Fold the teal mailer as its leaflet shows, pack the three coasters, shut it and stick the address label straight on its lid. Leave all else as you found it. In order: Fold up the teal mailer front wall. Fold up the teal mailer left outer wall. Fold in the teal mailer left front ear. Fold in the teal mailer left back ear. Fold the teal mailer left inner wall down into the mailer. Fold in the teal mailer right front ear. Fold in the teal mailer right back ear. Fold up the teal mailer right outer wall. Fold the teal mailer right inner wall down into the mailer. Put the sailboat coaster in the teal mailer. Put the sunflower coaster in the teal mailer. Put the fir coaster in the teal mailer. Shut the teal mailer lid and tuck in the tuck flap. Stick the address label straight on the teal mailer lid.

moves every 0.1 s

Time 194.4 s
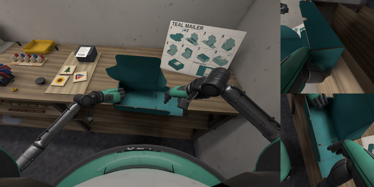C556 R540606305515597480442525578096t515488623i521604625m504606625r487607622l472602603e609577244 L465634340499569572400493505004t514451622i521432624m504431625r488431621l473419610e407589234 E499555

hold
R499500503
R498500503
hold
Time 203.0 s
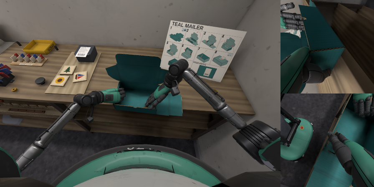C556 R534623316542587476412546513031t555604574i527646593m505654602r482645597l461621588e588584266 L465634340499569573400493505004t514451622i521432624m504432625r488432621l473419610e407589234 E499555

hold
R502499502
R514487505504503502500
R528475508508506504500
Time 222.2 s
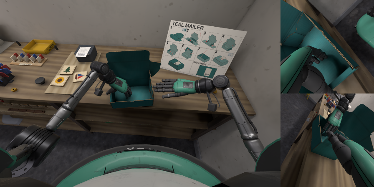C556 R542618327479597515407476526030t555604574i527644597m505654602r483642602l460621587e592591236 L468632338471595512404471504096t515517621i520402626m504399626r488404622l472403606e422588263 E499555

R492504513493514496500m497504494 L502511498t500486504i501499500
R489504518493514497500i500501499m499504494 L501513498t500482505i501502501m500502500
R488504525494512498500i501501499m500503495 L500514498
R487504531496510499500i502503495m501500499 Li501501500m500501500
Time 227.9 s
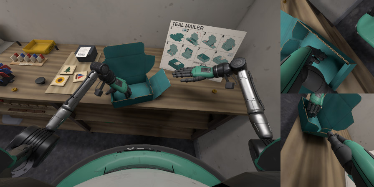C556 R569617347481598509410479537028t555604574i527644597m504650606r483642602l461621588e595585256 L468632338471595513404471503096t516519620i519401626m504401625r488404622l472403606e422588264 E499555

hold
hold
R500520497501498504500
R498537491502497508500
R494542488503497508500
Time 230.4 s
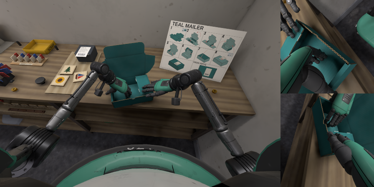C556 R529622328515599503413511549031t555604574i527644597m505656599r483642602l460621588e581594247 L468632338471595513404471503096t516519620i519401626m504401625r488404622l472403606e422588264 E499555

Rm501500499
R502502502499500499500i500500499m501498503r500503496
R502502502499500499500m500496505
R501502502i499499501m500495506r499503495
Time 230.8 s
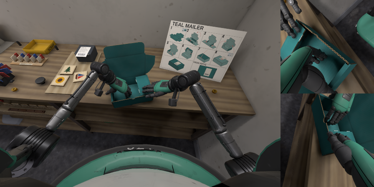C556 R529623327516599502415513551031t555604574i527644596m505656598r483643601l460621588e581595246 L468632338471595513404471503096t516519620i519401626m504401625r488404622l472403606e422588264 E499555

Rm500496505l500499501
Ri500500501m500496505l500502497
Rr500500499 L503513499
Rm501497503 L502506498
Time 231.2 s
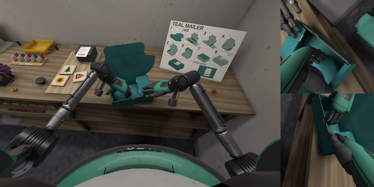C556 R529623327516599502415513551031t555604574i527644597m504655600r482643601l461620589e581595246 L468632338471595513404471503096t516519620i519401626m504401625r488404622l472403606e422588264 E499555

Rm501497504r501500500 L501496498
Rm501497504r500504495 L500484499499498499500
Rr500505494 L499471502500493495500t500489502i501501500
Rr500505493 L498463501501489493500t500493501i500502500m500501500
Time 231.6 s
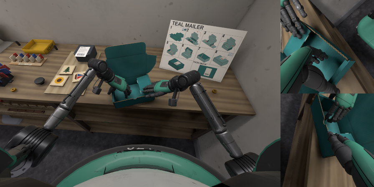C556 R529623327516599502415513551030t555604574i527644597m505653602r483642601l461621588e580595245 L468626337473596510404473500083t515500626i521403626m504401625r488404622l472403606e420587262 E499555

Rr500503495 L498467501501489493500t500506498i500496499m500499500r500495500l500496498
Rr500500499 L499482500i500496499m500499500r500496500
hold
Rr499500500 L500501501499500500500
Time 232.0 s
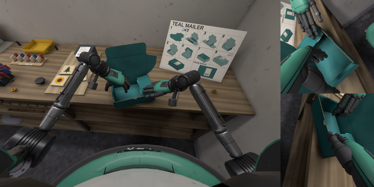C556 R529623327516599502415513551030t555604574i527644597m504653603r483641602l461621588e581595245 L468617337478597509403479490090t515505624i521400625m504400625r488400622l472400604e419587262 E499555

Rm501499501r499504495
hold
R500500500500500500500 L500499500
R499500499 L498494500500498499500
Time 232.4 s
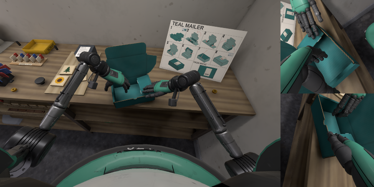C556 R529623327516599502415513551029t555604574i527644597m504653603r482642601l461621588e580595245 L468617337478597508403479490091t515506624i521400625m504400625r488400622l472399604e419587262 E499555

R499500498500500499500m501500500 L496487501501496497500t500498500i500501500m500501500l500498499
L499484503500492494500t500492500i500507500m500506500r500505500l500502501
Rm501500500 L506484505499489491500t500487500i500512500m500512500r500511500l500507503
L521488506497488489500t500488500i500511500m500512500r500511500
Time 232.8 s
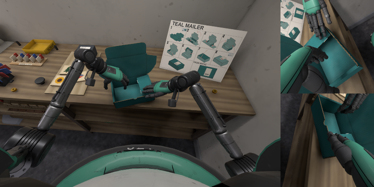C556 R529623326517599502415513552030t555604574i527644597m504653602r482642601l461621588e581595245 L468612338485599506403487480077t515499624i521407626m504406625r488405622l472402605e420587262 E499555

Rl500499501 L537493509497490490500t500488500i500511500m500512500r500511500l500506503
Rl499502497 L548496512497492491500t500494500i500509500m500510500r500511500l500508503
L551498514497495492500t500495500i500504500m500505500r500504500l501511502
Rm501500501 L550502516498499495500t499500500m500500499r500504500e522492523
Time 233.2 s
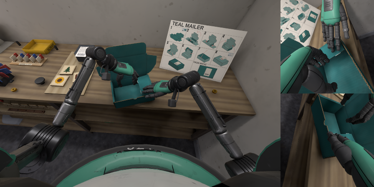C556 R529623326517599502415513551030t555604574i527644597m504653602r482642601l461620589e580595245 L486610343498600501405498469054t515488624i521419626m504419626r488418622l472413609e430588267 E499555

L548506519499503498500t500491500i500504500m500502500l500505500e515483530
L546509520500506499500t500498500i500502500m500502500l500501500e511477533
Rm501497503 L544511519501506499500t501495500i500503500l500501500e512475532
Rm501496504 L537515515501504500500t500502500i501500500l500501500e514481523
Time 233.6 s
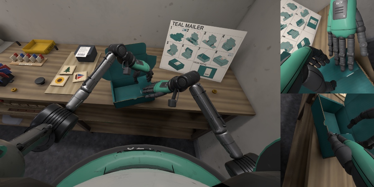C556 R529623326517599503415513551030t555604574i527644597m504653602r482642601l460621588e581595245 L505613351500600499403500475048t515484624i521421626m504420625r488419622l473417609e436580279 E499555

Rm501497503l500502497 L528518509e516491512
Rm501501499 L516522504i500499500
R500500499m501501499 L506526501
R509491498497499501500m501501499 L501520500
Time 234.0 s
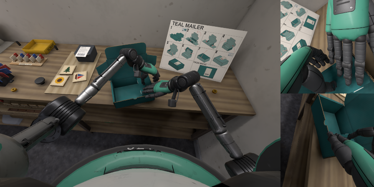C556 R528623326517599502415513551030t555604574i527644597m505654602r482642601l461620588e580595245 L513622353499600500403499476050t515485624i521421626m504420625r488419622l473418609e441578282 E499555

R521479497495498503500m499500500 L499511499t500499500i500501500m500501500r500501500
R533477498495497506500 L499509500t500499500r500505500l500504500
R539485499496496507500 L500514500t501491499i500505499m500503499r500507499l500506500
R543494503498496508500 L500517500t501482497i500510499m500505499
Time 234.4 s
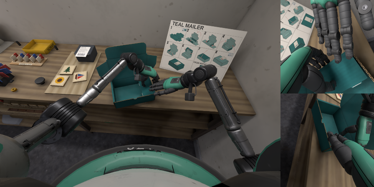C556 R540616325510599497412510547030t555604574i527644597m504654602r482642601l461620588e587592245 L513626353500600500403500476045t515482624i521422625m504422625r488424622l473422609e442579282 E499555

R543499508501496508500e514495492 L500516499t501488498i500507499m500503499r500503500l500503500
R543503512503496508500e510496494 L500514500t501497500i500502500m500502500r500503500l500503500
R542505515504497507500 L500512500t500501501i500501500m500503500r500505500l500505500
R530504513503498505500 L500509500
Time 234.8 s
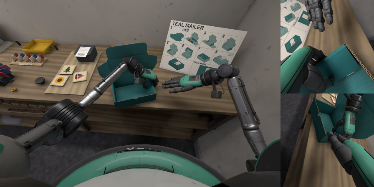C556 R557616330498600501409498542030t555604574i527644597m504654602r482642601l461620588e592590243 L513631353500600500403500476032t515474623i521428625m504426624r488429621l472427609e444579281 E499555

R514502507 L500507500i500502500l500503500
Lt500497500i500503500m500502500r500501500l500502500
Lt500495500i500503500
L499501499t500494499i500504499m500502500r500501500l500502500
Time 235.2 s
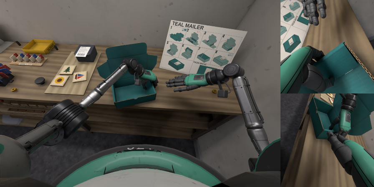C556 R560617331496600502409496541030t555604574i527644597m504654602r482642601l461621588e593589243 L513633353500600500403500476028t515473623i521430625m504429624r488430621l472430609e444579281 E499555

Lt501493498i500505499m500503500l500502500
Lt501492498i500506499m500503500r500502500l500502500
Lt501492498i500507499m500503500r500503499
R499500499 Lt501491498i500507499m500503500l500502500
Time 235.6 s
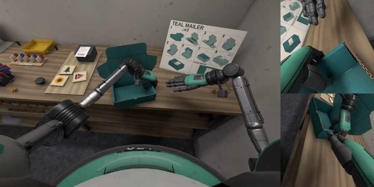C556 R560617331496600502409496541030t555604574i527644597m504654602r482642601l461621588e593589243 L513633353500600500403500476023t515470623i521432625m504431624r488432621l472432609e444580281 E499555

R498499498 Lt501490498i500508499m500503500r500503499
Lt501488497m500504499r500502500
R499499499 Lt501486496i499509498m500504499l500502500
Lt501484496i499510498m500505499
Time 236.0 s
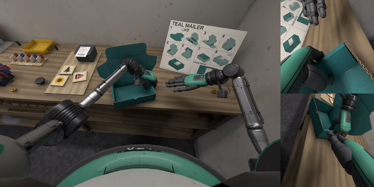C556 R560616331497600502409496541030t555604574i527644597m504654602r482642601l461621588e593589243 L513633353500600500403500476022t515470623i521433625m504432625r488433621l472433609e444580281 E499555

Lt501488497i499508498m500504499r500502500
Lt501492498i500506498m500503499
Ll501502500
Lt502482494i500511497m500505499r500504499
Rl500499501 Lt502479493i500512497
Rl499502497 Lt502478492i499513497m500506498l500502499
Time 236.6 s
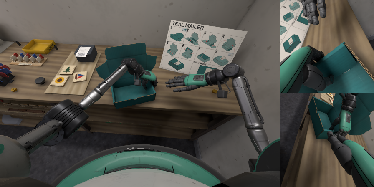C556 R560616331497600502409496541030t555604574i527644597m504654602r482642601l461620588e593589243 L513633353500600500403500477020t515469623i521434625m504434625r487434621l472435610e444580281 E499555

Lt502477491i499514496m500507497r500504499
Lt502475491i499515496
Lt502475490
Lt503474490i500516495m501507498r501504499
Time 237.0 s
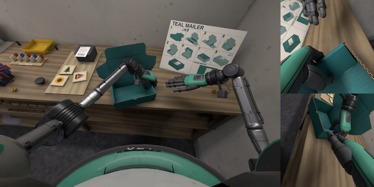C556 R560616331497600502409496541030t555604574i527644597m504654602r482642601l460621588e593589243 L513633353500600500403500477019t515468623i520434625m503434624r487435621l472435609e444579281 E499555

R499505501500498501500 Lt503473489m501508498
R497520507502494505500r500499500l500502497 Lt503472488i500517494
R494535512503489509500
R491540514503487510500
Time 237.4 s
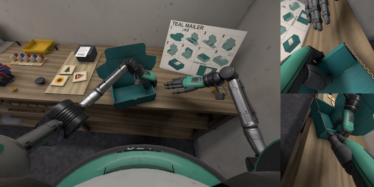C556 R558624333490599503406489534030t555604574i527644597m504654602r483640604l461620588e591590245 L513633353500600500403500477016t516466623i521435625m504435625r488435621l472436609e444580281 E499555

R489538512503487510500r500505494 Lt502472488i499518494m500509497r500504499
R485535509503489508500
R482532507502491506500 Lt502478490i499517494m500508497l500501500
R480527506502492504500 Li499516494m500508497r500502500
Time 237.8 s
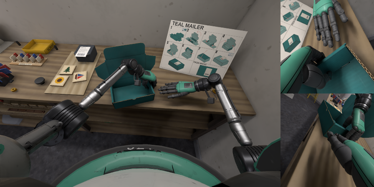C556 R552639337478597503404477518030t555604574i527644597m504654602r483641602l461620588e585591253 L513633353500600500403500476004t515459621i521440624m504439624r488439620l472437609e444580280 E499555

R480520505501493503500 Lt503480491
R483512501 Lt503479490
R487505498 L501499500t503478490i499516494r500502500l500501500
R490501496500500500500 L504499501
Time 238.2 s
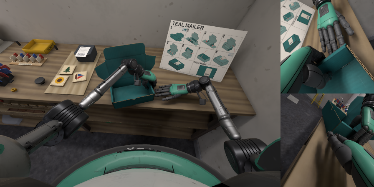C556 R545645338475597502404475511030t555604574i527644597m504654602r483642602l461620588e581591256 L513634353500600500403500476004t515460622i521441624m504441624r488440621l472437609e444580280 E499555

R492499497m500501498 L507499501
R493499498m501501498 L508499502t504475488i498513495r500504499
R493500499m502501498 L509499502t505474488i498510496m501506498
R494501499m504502498
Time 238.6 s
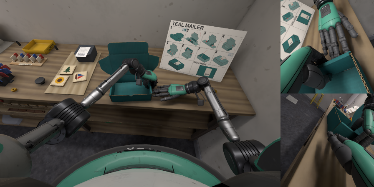C556 R543644338474596503404474512029t555604574i527644597m501651604r483642602l461620588e580592256 L514633354499600500403499477004t513463623i520445623m504442623r488439621l472436609e445579282 E499555

R495501499500499499500m505502498 Lt507472487i500507497m501505498
Lm500504498
Rm506503496 Li500506498
Lt508471486
Rm507504496 Lr500505498
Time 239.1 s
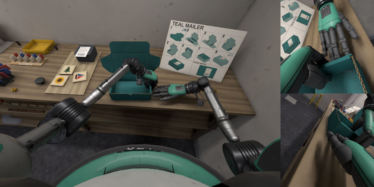C556 R543644338473596503405473513028t555604574i527644597m502650604r483642602l461621588e580592255 L515633354499600500403499477005t512464623i520446623m504442624r488439622l473436609e446578282 E499555

R498501496500500498500m507503497 Lt509471486l499503500
R501498489500506498500
R504494482499513498500m507505494
R504489479500516498500m507505494 Ll499504499
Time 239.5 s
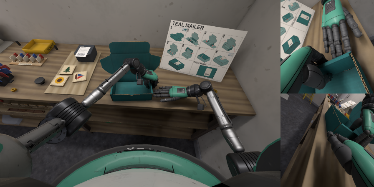C556 R544643333475597506407474525029t555604574i527644597m506651604r483642602l461621588e581594247 L515633354499600500403499477004t513462623i520445624m504441624r487439621l472436609e446578282 E499555

R501483480500517499500
R496476482500517500500m503505494e496504460 Lt508473487i500509496
R492472484500517500500e492503463 Lr501505498
R488472486499516501500
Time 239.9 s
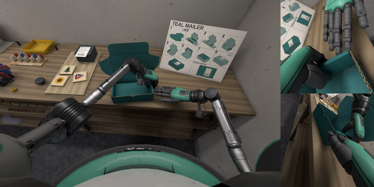C556 R543634327477597512416474547030t555604574i526642599m508654600r483642602l461621588e580596231 L516633354499600500403500477004t514462622i521444624m504441624r488439621l472438609e446578282 E499555

R482474489497515502500i501498501m500503496l500499501 Lm500505498
R472480494494514505500m498501500l499502497
R464488498493512508500i500501498m496498503 Lt506474488i499515495m500508497l501501500
R464498500494508508500m497497504e489503499 Lt504476488i499518493
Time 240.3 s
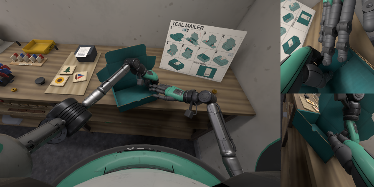C556 R530627324471595509428472564030t555604574i527642598m506655600r483642602l460620588e574597225 L516633354500600500403500477003t518459622i521440625m504442624r488443620l472440609e446579282 E499555

R471507500496505506500i500502498m498497503e496501500 Lt503476488
R485514500498503504500
R495516500l500502497
R500515500 L500502500
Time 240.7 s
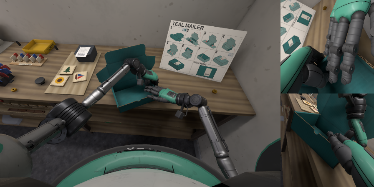C556 R525633325467594508432471567030t555604574i527643597m505653602r483642602l460621588e572598224 L516633354500600500403500476003t517460622i520441625m503442624r488444620l473440609e446579282 E499555

R500514499l500502497 L500503500
R500515499l500502497 L500504500t502475488r500500501
R500516499r499502497 L500506500
R500519499r498501498l501502496 L500507500
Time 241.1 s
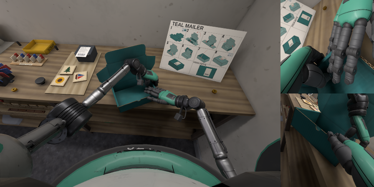C556 R525636325467594511432468567030t555604574i527643597m505653602r485647596l459622587e572598225 L516634355500600501403500476003t517460623i520441625m503443624r488443620l473440609e447579283 E499555

R500520499r496499500l501502496 L500508500i500517494r500501500
Rr496496504l501502496
Rr495495504l502501496
Rr495494505l502501497
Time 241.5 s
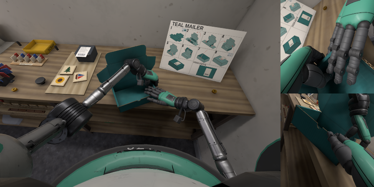C556 R525638325467593513433467566030t555604574i527643597m505653602r485649591l459624584e572598224 L516634355501600501403501476003t517461623i521442625m503443624r488444620l473440609e447579283 E499555

Rr494493506l503499499 Lt501474487m501505498r500502500
Rr494494507l503500498
R500508501m500500501r493495507l503499500
R500504501r493494507
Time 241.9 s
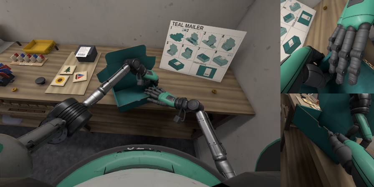C556 R525639325466593512433467566030t555604574i527644596m505654601r484648592l459623581e572598224 L516634355501600501403501476003t517461623i521442625m504443624r488445621l473440609e447579283 E499555

R500494501r493493509l504500502
R500483501i500499501r493493508l504500502 L499506500r500502499
R500476502m499500500r494495506 L499503500
R501473500498499499500m500501499l505501501 L498500499499502501500
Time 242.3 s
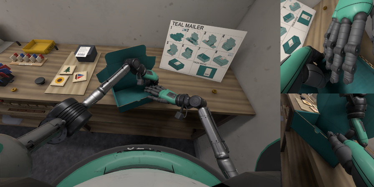C556 R524632324467594509432470567029t555604574i527643597m504653602r477641601l462623584e573597224 L516634354500600500403500476003t517461623i521441625m504443624r488445621l473440609e446579282 E499555

R503475494500499497500i500501500r502501499l503499503e503499498 L494499498500506500500t500474487
R508477486501499495500m500499500r505504497l499499503 L490500498500510500500
R514481475501499493500l497500500 L488500498500512500500
R516485471501499493500 L488500498500512501500
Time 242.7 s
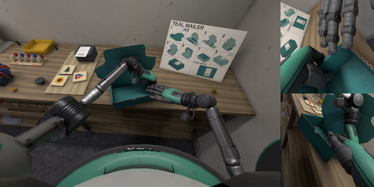C556 R529623317475596510429475566030t555604574i527644597m504653602r482645598l461622586e576596219 L512633353501600500401501490003t517461623i521442625m504443624r488445621l473440609e446578283 E499555

R511492480m500501499 L489500498500512501500
L489500498500512500500t499474488r500503499
L489500498500512500500
L489500498500511500500
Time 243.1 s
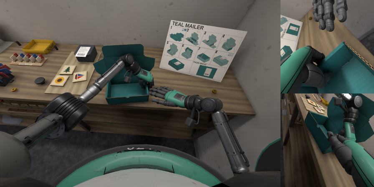C556 R531622314476597510429476566030t555604574i527644597m504654601r482645598l460623585e578594215 L508633352500600500400500507003t517461623i521442625m504443624r487445621l473440609e445576285 E499555

L489500498500511500500
L490500498500510500500
L494500498500507501500
hold
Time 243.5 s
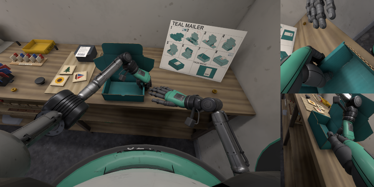C556 R531622314476597510429476566030t555604574i527644597m504654602r482645598l460623585e578594215 L505633352500600500402500518004t517461623i521442625m504443624r487445621l473440609e445574286 E499555

hold
R485503510499498502500
R470506519498496504500
R464509522498495506500e482510531
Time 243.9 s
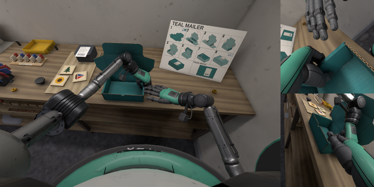C556 R523623319473596507427475564030t555604574i527644597m504654602r482645598l460623585e576596221 L505633352500600500402500518004t516461623i521442625m504443624r487445621l473440609e445574287 E499555

R468511518497495507500e482508525
R475514512497496507500e488505519 Lt498473487m500505498r501504499
R484516507497497505500e499501515
R492517504498498503500e508498510
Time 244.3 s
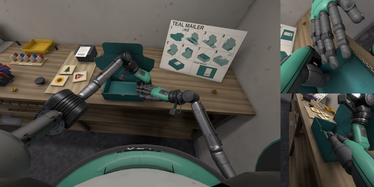C556 R514629323465594501426471561030t555604574i527644597m504654602r482645598l461623585e572598229 L505633352500600499402500518004t516461623i521442625m504443624r488445621l473440609e445574286 E499555

R498516501e508498505
R500514500l499500500 L500502500
R500513499 L500503500
R500513499r501500500 L500504500
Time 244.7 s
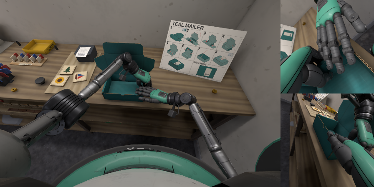C556 R513634324464593502426470560030t555604574i527644597m504654602r483648593l460623585e574598231 L505633352500600500402500518004t516461623i521442625m504443624r488445621l473440609e445574287 E499555

R500515500r500498502l499500500 L500505500
R500516500 L500506500
R501517499i500498502r497496506 L500507500
R501519499r496493509 L499508500
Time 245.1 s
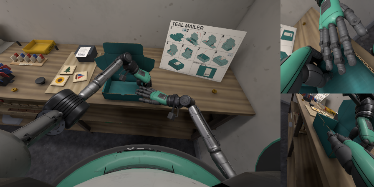C556 R513637324462592505427467559031t555604574i527645596m505655600r485654584l460623584e573598231 L505634352500600500402500518003t516461623i521442625m504443624r488445621l473440609e445573287 E499555

R501521499i500498502l499499501 L499509500
R501520499i500498501m499497504r496490514 Lm501504499r500505498
Ri500498502m499497504r495488516
Ri500497503r495486518
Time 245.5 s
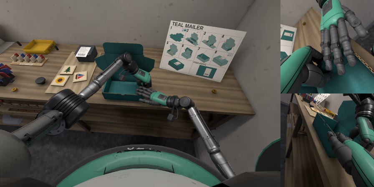C556 R513639325461592507427464559033t555604574i527645594m505658596r485654584l460623585e573598230 L505634353500600501402500518003t516462624i521443625m505444624r487446621l473440609e446573288 E499555

Ri500498502m498495507r494484520 L499509500
Rm498494507r494483521
Ri500498503m498493508r494482521
Ri500498503m498491510r493481522 L499508501t498478491i499511496m500502499r501504498
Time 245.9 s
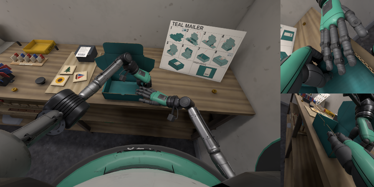C556 R513638325461592508427464558031t555604574i526645595m505655600r484652587l460622585e573598230 L505634353500600501402500518003t516462624i521443625m505444624r487446621l473440609e446573288 E499555

Rr493480522 L499504500t499492498i500504499m500501500r500501500
Ri501497504m499494507r493479523 L499500500t500501500i500499500m500499500r500499500l500499500
Ri501497504m499493507r493478523 L499500501i500499500m500499500r500499500l500498500
Rm499494507r492478523 Lt500501500i500498500m500498500r500498500l500497500
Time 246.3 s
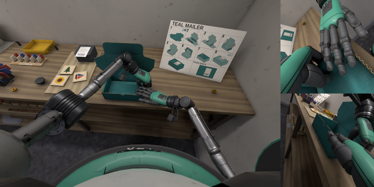C556 R513638325461592508427463558029t555604574i527644596m504651603r484651589l460622586e573598230 L505633352500600500402500518008t516464624i521441625m505442625r487444621l473438609e445574287 E499555

Rr492477523 Lt500502500i500498500m500498500r500498500l500497500
Rm499497504r492477524 Lt500507500i500494500m500494500r500493500l500494500
Rr492476524 Lt500512500i500488500m500489500r500488500l500490500
R502517497l500501499 L500501502i500486500r500488500l500493501
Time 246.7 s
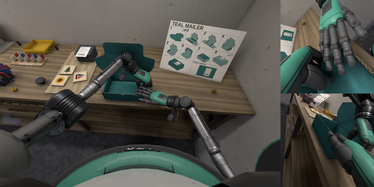C556 R513638325460591509427463558029t555604574i526643598m504652604r483650590l460622586e573598230 L505633352500600500402500518025t515472624i521432625m505434625r487435621l473430609e445574287 E499555

R502508497 Li500488500m500494501
R502497497m499498503r492475524 Li500493500l500499500
R502488497r493475523 Li500501500
R503482497i500501499m501503497r496477519 Li500506500
